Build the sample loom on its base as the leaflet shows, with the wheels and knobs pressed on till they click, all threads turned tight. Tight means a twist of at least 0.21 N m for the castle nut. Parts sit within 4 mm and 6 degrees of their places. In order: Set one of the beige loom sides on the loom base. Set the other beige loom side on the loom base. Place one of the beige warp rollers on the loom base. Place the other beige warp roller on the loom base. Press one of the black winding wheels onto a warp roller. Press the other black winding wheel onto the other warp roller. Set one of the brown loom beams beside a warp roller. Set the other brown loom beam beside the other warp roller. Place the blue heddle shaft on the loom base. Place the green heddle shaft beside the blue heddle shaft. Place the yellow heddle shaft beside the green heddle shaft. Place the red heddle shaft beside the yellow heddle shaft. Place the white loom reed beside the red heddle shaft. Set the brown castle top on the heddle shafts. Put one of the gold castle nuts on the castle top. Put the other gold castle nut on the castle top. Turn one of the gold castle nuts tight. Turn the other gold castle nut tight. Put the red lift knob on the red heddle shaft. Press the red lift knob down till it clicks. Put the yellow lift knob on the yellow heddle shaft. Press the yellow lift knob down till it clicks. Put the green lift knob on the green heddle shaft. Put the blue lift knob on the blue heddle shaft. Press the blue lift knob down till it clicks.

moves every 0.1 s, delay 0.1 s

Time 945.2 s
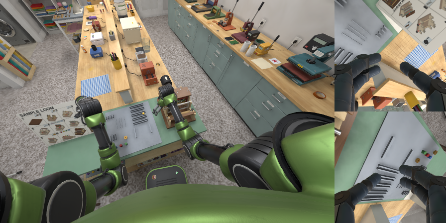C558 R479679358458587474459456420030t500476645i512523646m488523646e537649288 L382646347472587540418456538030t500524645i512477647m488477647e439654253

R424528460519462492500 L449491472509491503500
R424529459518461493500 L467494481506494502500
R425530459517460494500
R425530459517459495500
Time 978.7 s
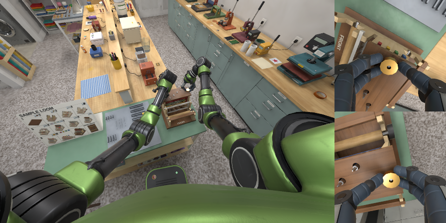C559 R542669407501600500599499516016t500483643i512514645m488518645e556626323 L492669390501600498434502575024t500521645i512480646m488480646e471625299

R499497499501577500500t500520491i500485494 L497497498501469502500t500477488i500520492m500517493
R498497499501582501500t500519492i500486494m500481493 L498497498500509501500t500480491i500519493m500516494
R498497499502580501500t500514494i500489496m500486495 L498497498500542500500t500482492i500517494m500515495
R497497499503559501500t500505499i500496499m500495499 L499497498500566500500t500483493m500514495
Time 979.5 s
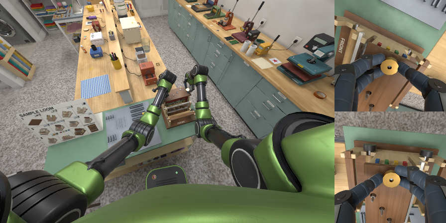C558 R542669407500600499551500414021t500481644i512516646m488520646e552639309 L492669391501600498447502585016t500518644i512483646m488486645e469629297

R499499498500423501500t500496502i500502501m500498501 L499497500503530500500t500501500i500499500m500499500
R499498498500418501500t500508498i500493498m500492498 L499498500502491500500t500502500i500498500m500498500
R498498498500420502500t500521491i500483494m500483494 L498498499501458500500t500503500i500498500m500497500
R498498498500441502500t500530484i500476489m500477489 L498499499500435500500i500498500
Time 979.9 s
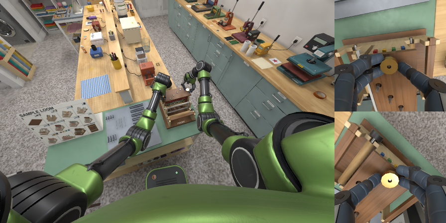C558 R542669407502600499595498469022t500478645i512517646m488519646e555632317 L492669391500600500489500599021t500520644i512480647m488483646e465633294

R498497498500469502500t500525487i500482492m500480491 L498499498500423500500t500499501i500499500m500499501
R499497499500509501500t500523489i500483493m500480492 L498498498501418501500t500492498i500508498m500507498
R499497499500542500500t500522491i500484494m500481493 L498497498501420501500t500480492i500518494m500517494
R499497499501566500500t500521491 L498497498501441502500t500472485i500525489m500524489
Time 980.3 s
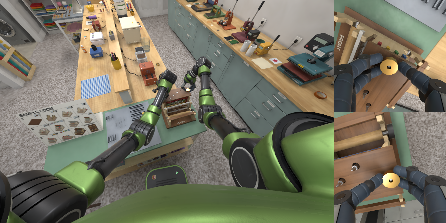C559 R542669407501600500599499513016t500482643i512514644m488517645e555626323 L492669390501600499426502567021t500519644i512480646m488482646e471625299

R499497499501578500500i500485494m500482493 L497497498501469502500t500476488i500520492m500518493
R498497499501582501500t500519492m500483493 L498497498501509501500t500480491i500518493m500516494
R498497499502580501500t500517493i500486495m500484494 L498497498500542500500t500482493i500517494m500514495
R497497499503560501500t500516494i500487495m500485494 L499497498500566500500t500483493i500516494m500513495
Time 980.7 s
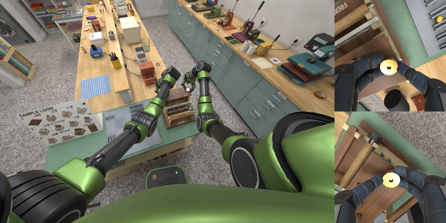C559 R542669407502600498583498444016t500482643i512514645m488517646e554635313 L492669390500600500404500528016t500517643i512483646m488485645e474618305

Ri500488495 L499497499501578501500t500484494i500514495m500512496
R498497500t500515494m500486494 L499497499501582501500t500485495i500512496m500510497
Rt500514495i500489496m500486495 L499497500502580500500t500487495i500511496m500509497
Ri500490496m500487495 L499497500503560500500t500488495i500510496m500508497
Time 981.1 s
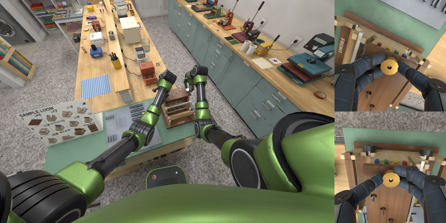C559 R542669407500600500545500411017t500482644i512514645m488517646e552639308 L492669391501600498447502585017t500518644i512483646m488486646e469629297

Rt500513495 Lt500490497i500509497m500506498
Rt500512496m500488496 Lt500492497i500508497m500505498
Rt500511496i500491497 L499497500501506499500t500493498i500507498
R499497500500500500500m500489496 Lt500493498m500504499
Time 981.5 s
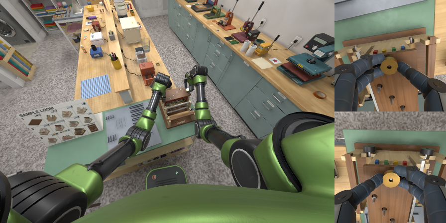C558 R542669407500600500543500410017t500482644i512514645m488518646e552639308 L492669391500600500495500600017t500518644i512483646m488485646e465633294

Rt500510496i500492497 Lt500494498i500507498
Rt500509497m500489496 L499498499
Rt500507498i500494498m500492497 Lt500496499i500505499m500503499
Rt500502499i500498499m500497499 Lt500499500i500502500m500501500
R499497499500495500500t500499500i500501500m500501500 L498497499500495500500t500501500i500499500m500499500
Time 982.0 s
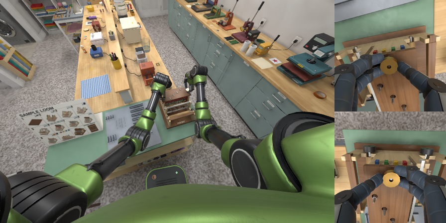C558 R542669407500600500543500410018t500482644i512515645m488518646e551639309 L492669391500600500497500600018t500518644i512482647m488484646e464633294

R499497499500475499500t500498500i500502500m500502500 L498498498500475500500t500502500i500498500m500498500
R499498498500451499500t500497500i500503500m500502500 L498498498500451500500t500503500i500497500m500497500
R499499498500432500500t500497500m500502500 L498499498500432500500t500504500i500497500m500497500
R499500498500421501500t500501501i500501501m500497500 L499499499500422501500t500501501i500502500m500501500
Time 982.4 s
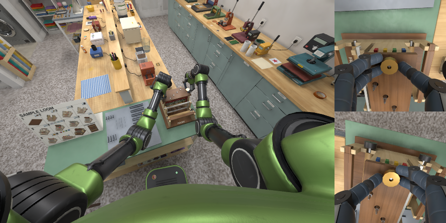C558 R542669407501600499566499425023t500479644i512518646m488521646e553638310 L492669391501600499469501595024t500521645i512479647m488481647e466632295

R499499499500417502500t500510497i500493498m500491497 L498499499500418501500t500492498i500508497m500507498
R498498499500420502500t500522491i500483494m500482494 L499498499501420502500t500481493i500517494m500516494
R498497498500441502500t500529485i500477490m500478490 L497497498501441502500t500473487i500522491m500522491
R498497498500470502500t500523488i500482492m500480492 L497497498501470502500t500479490i500517494m500518493
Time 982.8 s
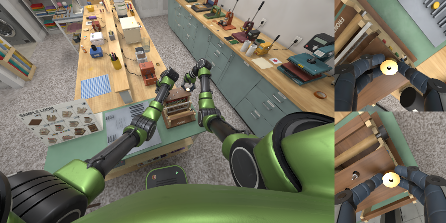C559 R542669407502600500600498500017t500483643i512515645m488518645e555630320 L492669391502600499409502541017t500518644i512483646m488484646e472622302

R498497498500509501500t500521490i500483493 L497497498501509501500t500483493i500515495m500516494
R499497499500543500500t500519492i500484494m500482494 L498497499500542500500t500486495i500513496m500513496
R499497499500566500500t500518493i500485495m500483494 L499497499500566500500t500488496i500512496m500512496
R499497499501578500500t500517493i500486495m500484494 L499498499501578501500t500491497i500509497m500509497
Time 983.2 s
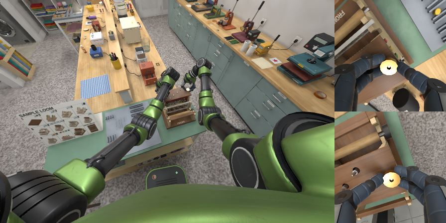C559 R542669407501600500600499501016t500483643i512515645m488518645e555628321 L492669390501600500408501539016t500517644i512483646m488484646e473620303

R499497498501582501500t500516493i500487495m500485494 L499498499501582501500t500491497i500508497m500508497
R499497499502579501500t500512496i500491497m500490497 L499498499502580500500t500493498i500505498m500506498
R498497499502558501500t500504499i500497499m500496499 L499497499502559500500t500498499i500502499m500502499
R498497499502530500500t500499500i500501500m500501500 L499497499503531499500t500501500i500499500m500499500
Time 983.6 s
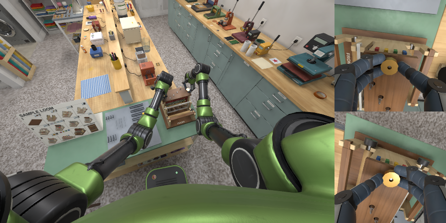C559 R542669407500600498562498421017t500482644i512515646m488517646e553637311 L492669391500600498475502597018t500518645i512483646m488484646e467631296

R498498499502491500500t500498500i500502500m500502500 L499498499502491500500t500502500i500498500m500498500
R498498499501458500500t500497500i500503500m500503500 L499498499501458499500t500503500i500497500m500497500
R499499499500435500500 L499499499500435500500t500503500i500497500m500496500
R499499499500423500500t500498501i500501500m500501500 L499499499501423500500t500498501i500499501m500500501
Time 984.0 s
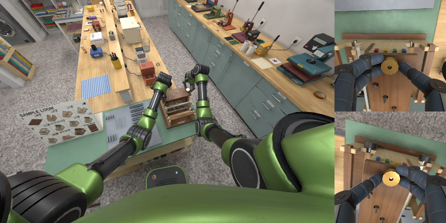C558 R542669407501600499567499426023t500479644i512518646m488521646e553638311 L492669391500600499469501595024t500522645i512481646m488481646e466632295

R499499499500418501500t500509498i500491498m500491498 L498499499501418501500t500491497i500507498m500508498
R498498498500420502500t500521492i500482494m500482494 L498498499501420501500t500479492i500517494m500517494
R498497498500441502500t500530484i500475489m500475489 L497497499501441502500t500473485i500523490m500523490
R498497497500469502500t500524488i500481492m500480492 L497497498501469502500t500478489i500517493m500516493
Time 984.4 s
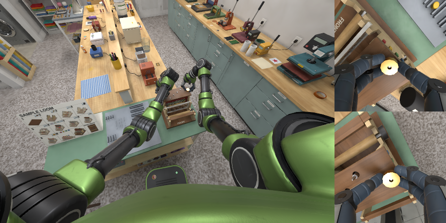C559 R542669407502600500600498499016t500482644i512515645m488518646e555630320 L492669391502600499409502541017t500518644i512483645m488484645e472622302

R498497498500509501500t500520491i500483493m500481493 L498497498500509501500t500482492i500516494m500515494
R499497499500542500500t500518493i500485494m500484494 L499497499500542500500t500484494i500515495m500514495
R499497499500566500500t500516494i500486495m500485495 L499497499500566500500t500485494i500514495m500513495
R499497499501577501500t500515494i500488495m500486495 L499497498501578500500m500512496
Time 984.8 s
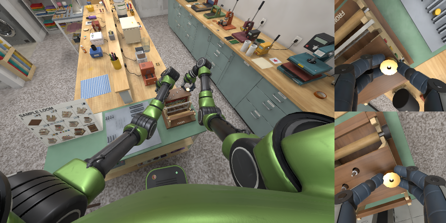C559 R542669407501600499600499493016t500483644i512514645m488517646e555628321 L492669390501600499412501547016t500517644i512483645m488485645e473620303

R499497498501582501500t500514495i500489496m500487496 L499497498502582500500t500486495i500512496m500511496
R499497499502580501500t500510496i500492497m500491497 L499497499502580500500t500490496i500509497m500508497
R498497499502559501500t500503499i500497499m500497499 L499497500503559500500t500496499i500503499m500503499
R498497499502530500500t500499500i500501500m500501500 L499497500503530500500t500501500i500499500m500499500
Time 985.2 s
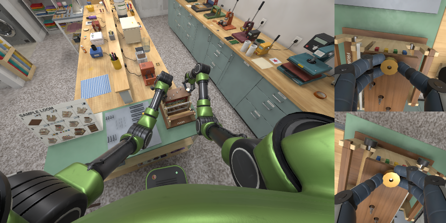C559 R542669407500600498562498421017t500482644i512515646m488517646e553637311 L492669390500600498475502597017t500518644i512483646m488485646e467631295

R498497499502491500500t500498500i500502500m500502500 L499497500502491500500t500502500i500498500m500498500
R499498499501458500500t500497500i500503500m500503500 L499498499501458500500t500503500i500498500m500497500
R499499499500435500500i500503500 L499499499500435500500t500503500i500498500
R499499499500423500500t500501501i500501500m500498500 L499499499500423500500t500499501m500499500
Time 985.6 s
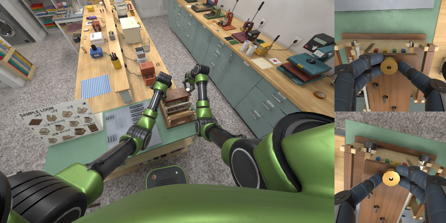C558 R542669407501600499567499426023t500479644i512518646m488520646e553638311 L492669391500600499469501595023t500521644i512480646m488481646e466632295

R499499499500418501500t500509498i500492498m500492498 L499499499501418501500t500491498i500508498m500508498
R498498498500420502500t500521492i500482494m500483494 L498498499501420502500t500479491i500518494m500517494
R498497498500440502500t500528485i500476490m500477490 L497497498501441502500t500471485i500524490m500524490
R498497497500469502500t500522489i500482492m500481492 L497497498501469502500t500476488i500520492m500518493
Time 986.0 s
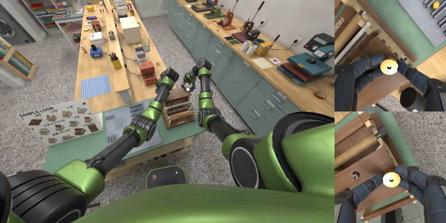C559 R542669407502600500600498499016t500483644i512515645m488517645e555630320 L492669391501600499409502541016t500517643i512483645m488485645e472622302

R498497498500509501500t500519491i500483493m500482493 L498497498501509501500t500479491i500519493
R499497499500543500500t500517493i500485494m500484494 L499497499500542500500t500482492i500517493m500515494
R499497499500566500500t500514495i500488496m500487496 L499497498500566500500t500484493i500516494m500514495
R499497499501577500500t500509497i500492497m500490497 L498497498501578500500t500485494i500514495m500512496
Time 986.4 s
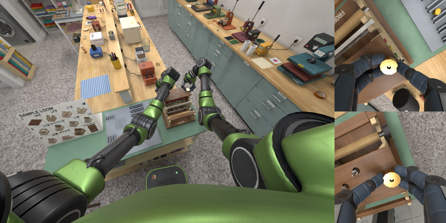C559 R542669407501600499600499492016t500483644i512515645m488517645e555628321 L492669390501600499412501547016t500517643i512483645m488485645e473620303

R498497498501582501500t500508498i500492498m500491498 L498497498501582500500t500486495i500513496m500511497
R499497499502580501500t500507498i500494498m500493498 L499497499502580500500t500490496i500509497m500508497
R498497499502559501500t500503499i500498499m500498499 L499497500503559500500t500496499i500503499m500503499
R499498499502530500500t500500499i500501500m500501500 L499497500503530500500t500500499i500499500m500499500
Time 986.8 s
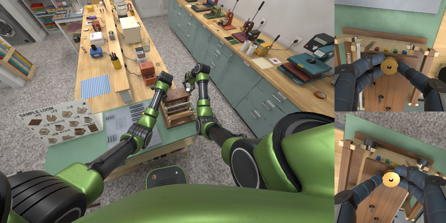C559 R542669407500600498561498421017t500482645i512515646m488517646e553637311 L492669390500600497475503597017t500518644i512483646m488485646e467631295

R498498499502490500500t500499500i500502500m500502500 L499498500502491500500t500502500i500498500m500498500
R499498499501457500500t500497500i500503500m500503500 L499498499501458500500t500503500i500498500m500497500
R499499499500434500500i500503500 L499499499500435500500i500498499
R499499498500423500500t500501500i500498500m500498500 L499499499501423500500t500499501i500499500m500499500
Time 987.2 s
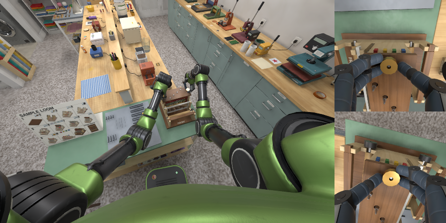C558 R542669407501600499567499426023t500479644i512519646m488520646e553638311 L492669391500600499469501595023t500520644i512480646m488481646e466632295

R499499499500418501500t500511497i500490498m500490498 L498499499501418501500t500492498i500508498m500508498
R498498498500420502500t500522491i500482494m500482494 L498498499501420501500t500480492i500518495m500517494
R498497498500441502500t500528485i500477489m500477490 L497497498501441502500t500471485i500525490m500524490
R498497498500470502500t500522490i500482493m500482493 L497497498501469502500t500475487i500520492m500519492
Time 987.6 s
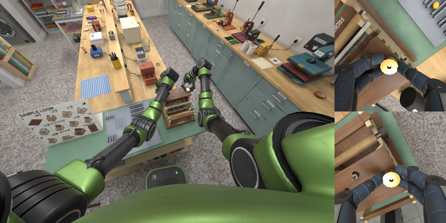C559 R542670407502600500600498499016t500483644i512516646m488517646e555630320 L492669391502600499409502541017t500517643i512483645m488485645e472622302

R498497498500509501500t500517493i500485494m500485494 L498497498500509501500t500478490i500519493m500517493
R498497499500542500500t500515494i500487495m500487495 L499497499500542500500t500482492i500517494m500515494
R499497499500566500500t500512496i500490496m500489496 L499497499500566500500t500484493i500516494m500513495
R499497499501578500500t500507498i500494498m500493498 L499497498501578500500t500485494i500514495m500512496
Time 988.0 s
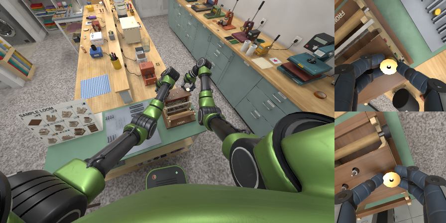C559 R542669407501600500600499501016t500483643i512515646m488517646e555628321 L491669390501600499408501539016t500517643i512483646m488485645e473620303

R499497499501582501500t500506498m500494498 L499497498502582500500t500486494i500513495m500511496
R499497499502580501500t500506498i500495498m500495498 L499497499502580500500t500490496i500510497m500508497
R498497499503559501500t500502499i500498499m500498499 L499497500503559500500t500496499i500503499m500503499
R498497499503530500500t500500499i500501500m500501500 L499497500503530500500t500501500i500499500m500499500
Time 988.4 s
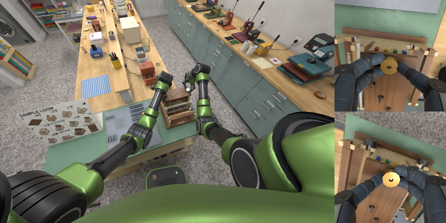C559 R542669407500600498562498421018t500481644i512516646m488517646e553637312 L492669390500600498475502597017t500518644i512483646m488485645e467631295

R498497499502490500500t500498500i500502500m500502500 L499498499502491500500t500502500i500498500m500498500
R499498499500457500500t500497500i500503500m500503500 L499498499501458500500t500503500i500498500m500497500
R499499499500434500500i500503500 L499499499500435500500i500498500
R499499499500423500500t500501501i500501500m500499500 L499499499500423500500t500499502i500499501m500498501
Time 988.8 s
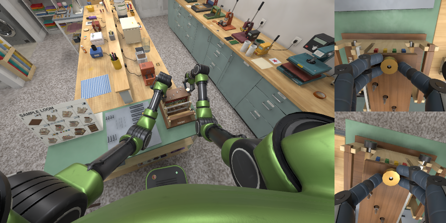C558 R542669408501600499567499426024t500479644i512519646m488520646e553638311 L492669391500600499469501595023t500520644i512480646m488481646e466632295

R499499499501418501500t500504499i500495499m500496499 L498499499501418501500t500491498i500508498m500507498
R498498498500420502500t500516494i500486495m500486495 L498498499501420501500t500479491i500518493m500517494
R498497497500441502500t500526487i500477491m500478491 L497497498501441502500t500472485i500524490m500524490
R498496498500470502500t500526487i500478491m500478491 L497497498501469502500t500478489i500518493m500517493
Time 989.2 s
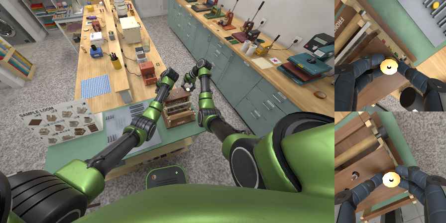C559 R542670407502600500600498499017t500482643i512516645m488517645e555630320 L492669391502600499409502541016t500517644i512483645m488485645e472622302

R498497498500509501500t500524489i500480492 L498497498500509501500t500481491m500516494
R499497499500542500500t500522490i500482493m500481493 L499497499500542500500t500483492i500516494m500514495
R499497499500566500500t500520491i500483493m500482493 L499497499500566500500t500484494i500515495m500513496
R498497499500578500500t500515494i500487495m500486495 L499497498501578500500t500485494i500514495m500512496
